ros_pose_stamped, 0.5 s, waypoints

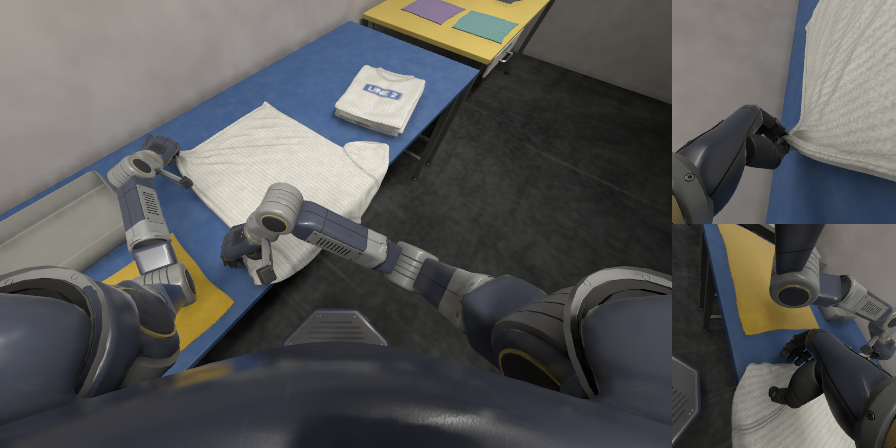R 272 207 73, 0 0 -100, -8 100 0, 50, tips 15 14 124, 21 79 125, 4 79 125, -13 79 122, -27 82 109. L 636 544 47, 39 47 -79, -92 26 -30, 0, tips 15 -50 120, 20 -60 126, 3 -54 124, -13 -51 122, -27 -53 109. Base. Head 0 62. Camera 98 2 602, 47 0 -88, 0 -100 0
right_pose: {position: {x: 0.2723, y: 0.2074, z: 0.0732}, orientation: {x: -0.042, y: 0.999, z: 0.001, w: 0.000}}
right_gripper: {position: 0.0500}
right_thumb: {thumb_x: 0.0145, thumb_y: 0.0141, thumb_z: 0.1244}
right_index: {index_x: 0.0210, index_y: 0.0790, index_z: 0.1251}
right_middle: {middle_x: 0.0037, middle_y: 0.0791, middle_z: 0.1253}
right_ring: {ring_x: -0.0127, ring_y: 0.0794, ring_z: 0.1218}
right_little: {little_x: -0.0270, little_y: 0.0818, little_z: 0.1094}
left_pose: {position: {x: 0.6359, y: 0.5436, z: 0.0470}, orientation: {x: -0.607, y: 0.726, z: 0.058, w: 0.319}}
left_gripper: {position: 0.0000}
left_thumb: {thumb_x: 0.0151, thumb_y: -0.0498, thumb_z: 0.1197}
left_index: {index_x: 0.0203, index_y: -0.0604, index_z: 0.1262}
left_middle: {middle_x: 0.0026, middle_y: -0.0544, middle_z: 0.1245}
left_ring: {ring_x: -0.0128, ring_y: -0.0506, ring_z: 0.1220}
left_little: {little_x: -0.0272, little_y: -0.0528, little_z: 0.1094}
base: {forward: 0.0000, left: 0.0000, turn_left: 0.000}
head: {pan: 0.001, tilt: 1.082}

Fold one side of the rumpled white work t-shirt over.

right_pose: {position: {x: 0.2659, y: 0.2077, z: 0.0560}, orientation: {x: -0.096, y: 0.995, z: 0.000, w: 0.000}}
right_gripper: {position: 0.0501}
right_thumb: {thumb_x: 0.0146, thumb_y: 0.0146, thumb_z: 0.1243}
right_index: {index_x: 0.0210, index_y: 0.0792, index_z: 0.1251}
right_middle: {middle_x: 0.0037, middle_y: 0.0792, middle_z: 0.1253}
right_ring: {ring_x: -0.0126, ring_y: 0.0795, ring_z: 0.1218}
right_little: {little_x: -0.0271, little_y: 0.0820, little_z: 0.1094}
left_pose: {position: {x: 0.6358, y: 0.5436, z: 0.0470}, orientation: {x: -0.602, y: 0.729, z: 0.057, w: 0.321}}
left_thumb: {thumb_x: 0.0208, thumb_y: -0.0777, thumb_z: 0.1012}
left_index: {index_x: 0.0198, index_y: -0.0324, index_z: 0.1132}
left_middle: {middle_x: 0.0045, middle_y: -0.0434, middle_z: 0.1186}
left_ring: {ring_x: -0.0128, ring_y: -0.0504, ring_z: 0.1219}
left_little: {little_x: -0.0271, little_y: -0.0527, little_z: 0.1095}
base: {forward: 0.0006, left: -0.0002, turn_left: 0.001}
head: {pan: 0.001, tilt: 1.080}
